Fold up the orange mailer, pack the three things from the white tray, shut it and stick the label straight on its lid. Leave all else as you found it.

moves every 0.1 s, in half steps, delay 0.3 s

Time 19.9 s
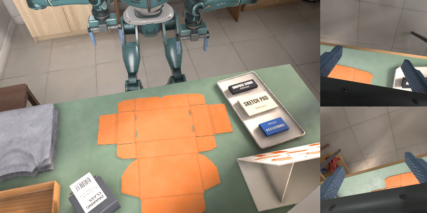C551 R436670480500600501600500510110e365625504 L527682475500600500600500509110e590637515

hold
B504498501
B513491504
B526483509
B538476513
B546471515
B548469516
B546471515
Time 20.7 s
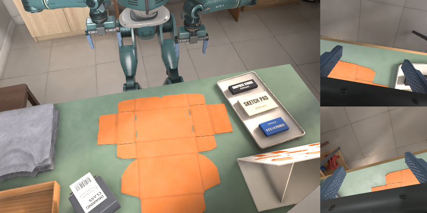C551 R433669472500600501599500512110e363625497 L524682469500600499599500511110e588637511

B539475513
B529482510
B516490506
hold
hold
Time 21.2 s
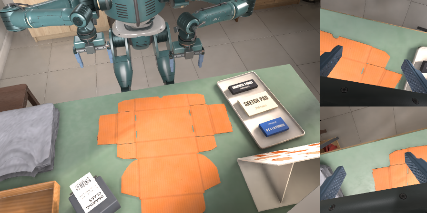C551 R427670444500600501599499517110e355625463 L518682445500600500599500516110e579637490

hold
hold
hold
hold
hold
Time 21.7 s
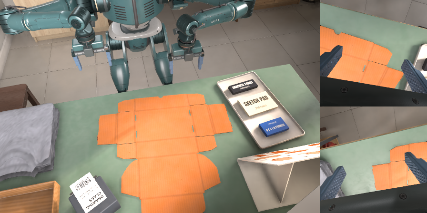C551 R427670443500600501598500517110e355625461 L518682445500600500599500517110e578637489

R502500501501500498500
R509502505504502495500
R518506509507506490500
R529508512511508486500
R538506516516510482500e502502497
R547504521520514477500e505500496
R556502525525518474500e504506495
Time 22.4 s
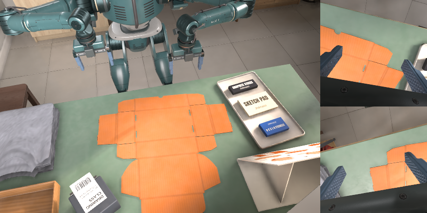C551 R429670444505600504599494515110e355626461 L518682445500600500599500517110e578637489

R565500527529522469500e505514494
R573494526534528466500e505514494
R580484524540534465500e506516492
R584474519546538463500e506518492
R588466510550542461500e506520492
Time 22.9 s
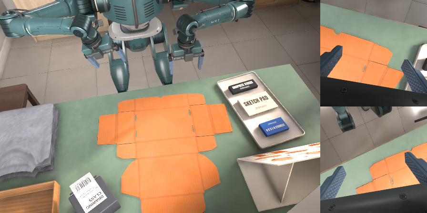C551 R446670450533591525594468491110e356628459 L518682445500600500599500517110e578637489

R588456497556550460500e505520494
R587448481563556460500e505522494
R582444459569560462500e506528492
R574444436575564464500e509526492
R565444416583568468500e509524492
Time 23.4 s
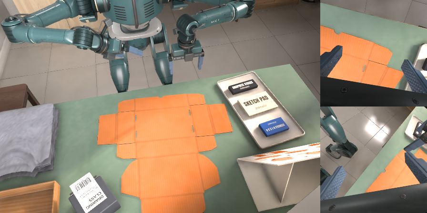C551 R466662452569562538570456444110e358632457 L518682445500600500599500517110e578637489

R550448399590572471500e506522495
R536452387599574473500e506518495
R521460380609572473500e506518495
R509466380616570470500e508510493
R495478388618564467500
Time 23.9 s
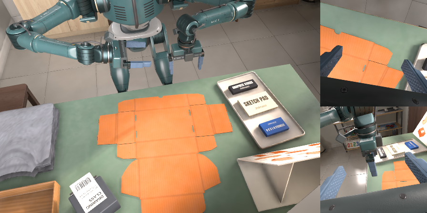C551 R483647429599513508506514401110e360639455 L518682445500600500599500517110e578637489

R486490401617560466500
R478502410615556465500
R473514424612554462500e509496495 Le500502500
R470524434606554460500e509498495 Le500504500
R466534446600554461500e511494496
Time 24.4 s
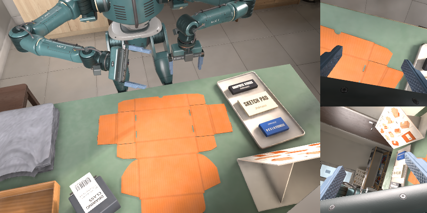C551 R482643403593503462481589460110e362640453 L518682445500600500599500517110e578637489

R461544455595554462500e509496495
R454552465591556464500e508492496
R449560474587560466500e508490496
R447566484582562469500e508490496
R444568495576562473500e508494496
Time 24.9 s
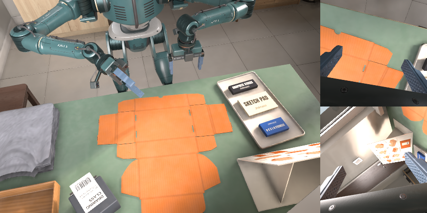C551 R473651388570525433518585550110e365638452 L518682445500600500599500517110e578638489

R444562505568562477500e508490496
R443562515562562482500e508492496
R446556521555560487500e508492496
R449548527549556489500e508494496
R454540530542552492500e508496496
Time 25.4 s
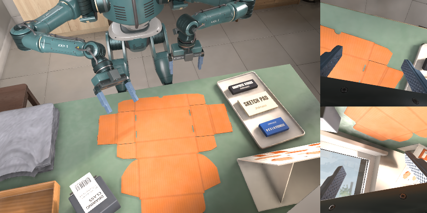C551 R459668387540559430569530566110e366636451 L518682445500600500599500517110e578638489

R457536533538548494500e504496498
R463528532532542497500e504494498
R467522530527536498500e504498498
R475518526522530501500e504496498
R479514521517526501500
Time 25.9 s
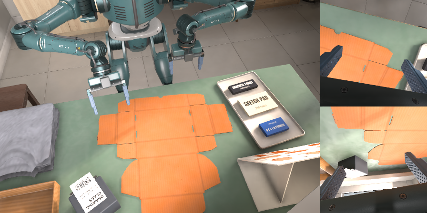C551 R445680395514584447596502528110e368635450 L518682445500600500599500517110e578638489

R485510516512518501500
R489506511507512500500
R494504508504506501500
hold
hold
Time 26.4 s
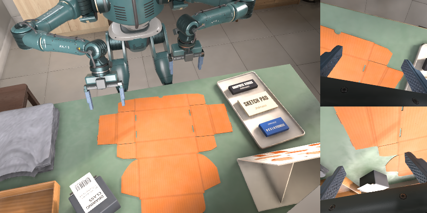C551 R441683400504590457600500509110e368634450 L518682445500600500599500517110e578638489

hold
R497514485500500500460 L524516463493502500460
R493528470500500500460 L547530423484504498460
R492540461500500500460 L561538403480504497460e505514504
R492538461500500500460 L559536404480504497460e503508500
R491536463500500500460 L559536404480504497460
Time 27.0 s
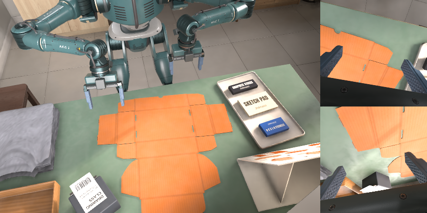C551 R440684400503591458600500507108e368635450 L519683442500600498599500516105e578638489

R492536461500500500460 L559536404480504497460
R492536461500500500460 L560536402477506497460
R491536463499500502460 L560536402477506497460
R491536463497500500460 L559534404480504497460
R492536464498500499460 L559534404480504497460e479516479
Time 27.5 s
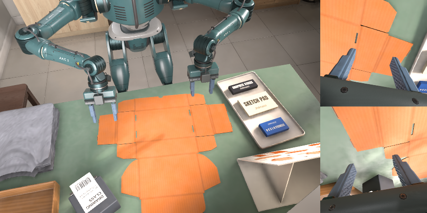C551 R438694390503591458600500507063e370640449 L534692417502598481599501513060e578642488

R492536464500500500464 L559534404478504496467e474516475
R493534467 L555532409478504496500
R494522478 L535520441
L513506477493502500500
L500498497
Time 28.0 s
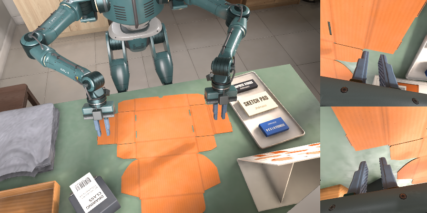C551 R435704380503591458600500507014e375645447 L551702390503592462600500508010e571649482

hold
hold
hold
R504524485 L501524486
R505546474 L502546474
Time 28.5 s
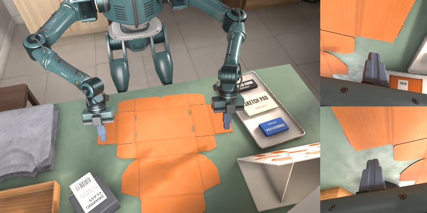C551 R435706378503591458600500507000e375646447 L554704385503591458600500507000e570650481

R505550476 L503548477
R501530488 L503528490
R501516498 L501514498
R498512499 L500512500
R500510500e500496500 L498512499
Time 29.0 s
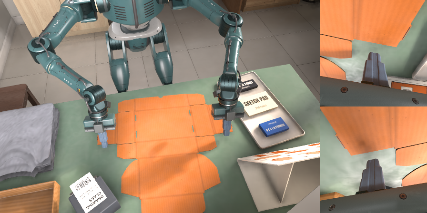C551 R436713374503591458600500507000e379649446 L554711381503591458600500507000e566653478

R500512500 L500510500
R500516500 L500510500
R500518500 L500512500
R500520500
hold
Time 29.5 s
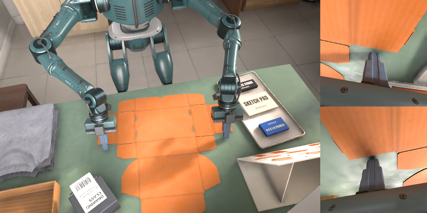C551 R436715373503590457600500507000e380650445 L554714381503590457600500507000e565655478

hold
R499510504 L500506500
R498500509 L499500504
R492498530503498500500 L492500530502498501500
R486498547503496500500 L483500558502496501500e547490541
R481498554500496500500 L480500573500496500500e553488549
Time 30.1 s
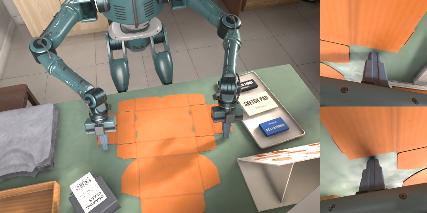C551 R436715373503590457600500507000e379650445 L554714381503590457600500507000e565655478

R481500554500496500500 L478500571500496500500
R481502554500496500500 L479500570500496500500
R481502554500496500500 L479500570502496501500
R480502555502496501500 L478500571502496501500
R480500555502496501500e462492524 L478500571500496500500
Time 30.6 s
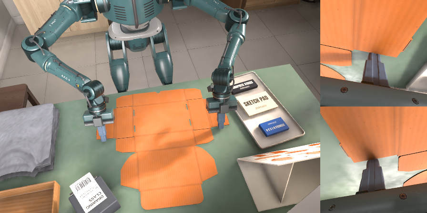C551 R432715386504590457600500510000e368649451 L550714396504590457599500510000e577653489

R481500554500496500500e465492523 L479500570500496500500
R483500552500496500500e467492523 L481502571
R481502554501496498500 L479502570503496500500
R481502554503496500500 L478502571503496500500
R483502555502496501500 L478500571500496500500
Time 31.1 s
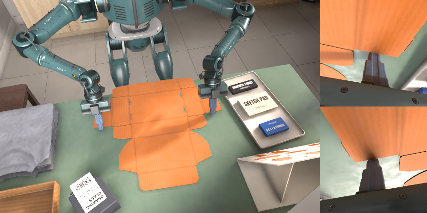C551 R427715400506590457599500514000e358647457 L545714414506590458599500514000e585653500

R484502551500496500500 L482500567500496500500e514492528
R490502533 L488500541
R496502512 L495500514
R500500500502500501500
hold
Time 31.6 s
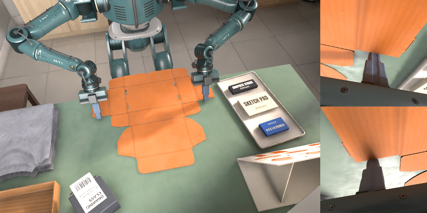C551 R423715413507590458599500517000e351647463 L540714431507590458599500517000e588652507

R502496501500500500540 L500496497500500503540
R515474509500500500540 L506472479499500512540
R533452523503500500540 L508448460499502524540
R556462548504500501540 L502450451497504543540
R574490574506500502540e551496456 L492466451496504558540
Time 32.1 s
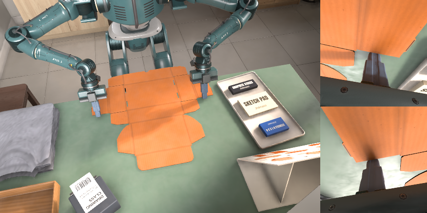C551 R423715414507591458599500517000e351647463 L539714433507591458599501517002e589651508

R586504589507500500540 L489474451497504566540
R586504589507500500540 L489472451496506568540
R586506589507500500540 L489468451493506568540
R586506589507500500540 L489468451493504568540
R587504590507500500540 L491466450495504569540
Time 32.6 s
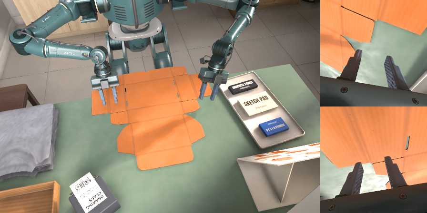C551 R438709428507592462599500517045e360646455 L539704421470586458591539514047e590650511

R587504590507500500538e620520466 L492464451496506568536
R586504589507500500500e622520475 L493464454494506566500
R583506586507500500500e619522486 L493464454494504566500
R570510574507500500500e604524496 L495476461495504556500e448558453
R551514555504500501500e578520504 L498486470496502542500e451550462
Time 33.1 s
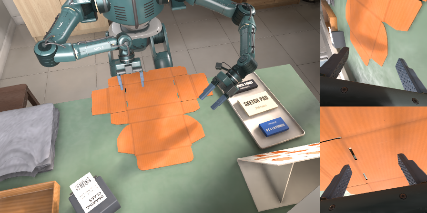C551 R462710453506594467599500517095e393653442 L536694407422546458547588508097e584663504

R527522531 L497506485500500523500e466536479
R510528510 L496520495501500508500e479524489
R500530500 L497528498e485518493
R500528500 L491528498e485518496
R500520500 L465518493e484522498
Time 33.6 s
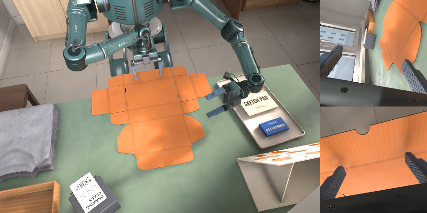C551 R476713468504595471599500517110e410658443 L535691400409512459511599505110e574674496

R500508500 L436508488e484520498
L420500486
R500496497 L424500487
R500480493 L452500491
R502462481
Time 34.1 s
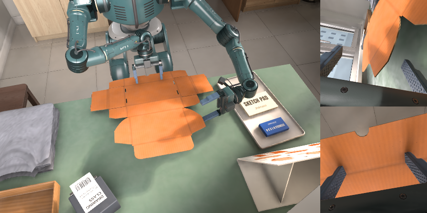C551 R476718468505596471599500517110e410660443 L528695398409512460511599505110e570678495

R506464449
R510478415
R512490393
R512494396e475478496
R509502429
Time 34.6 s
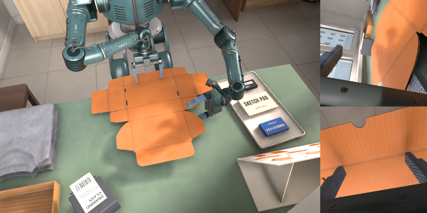C551 R476712463505596471599500517110e408656442 L518695397409512459511599505110e568680494

R504510468
R500516493
R500518497
R500516500
R500514500 L501498498
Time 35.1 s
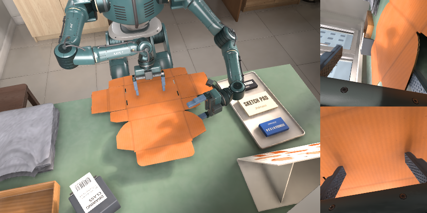C551 R479712442505596471599500517110e403653441 L518695397409512459511599505110e568680494

R500518500 L506492489498504506500
R499520502 L510486480494506511500
R499520502 L506488482494504511500
hold
hold
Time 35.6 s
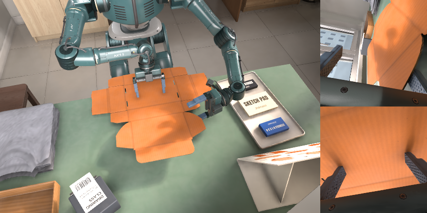C551 R479715442504595470599501516110e403655442 L518695396408510461509600504110e565680491

hold
L503460515496516512500
L504422534492530524500
L499410550494534518500
L492418557498530506500
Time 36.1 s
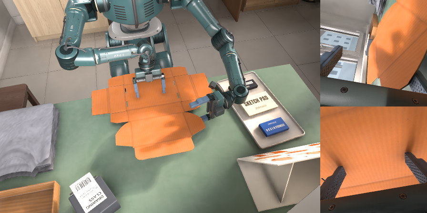C551 R479715442504595470599501516110e403655442 L519693395407505463505600502110e564679489

L487430566501524498500
L486440575502518497500
L484454581501512496500
L483464585501506496500
L480478588502502494500
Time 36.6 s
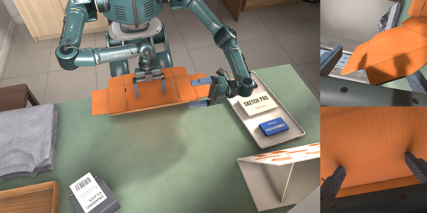C551 R479715442504595470599501516110e403655442 L518672409401496487496600499110e570676493

L483486585502502494500
L487496556
hold
hold
hold
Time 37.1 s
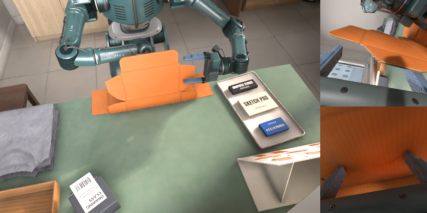C551 R479715442504595470599501516110e403655442 L514665429400501490501600500110e580676508

hold
L500502493
L509506459500500503500
L517512422501500506500
L521524403500500507500
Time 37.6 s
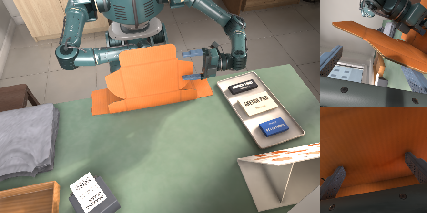C551 R479715442504595470599501516110e403655442 L513665432400502491502600500110e581676510

L519536403500498507500
L518550411500490507500e450496434
L522562419501482506500
R500518503 L547562438500478503500
R500510503 L575554462499480502500
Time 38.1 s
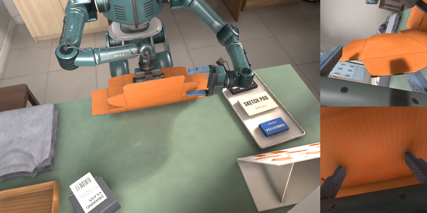C551 R479715442504595470599501516110e403655442 L518672410401495489496600499110e568677491

R500486503 L599526493
R500462503 L600500514500498500500
R500460500 L568488517
hold
hold
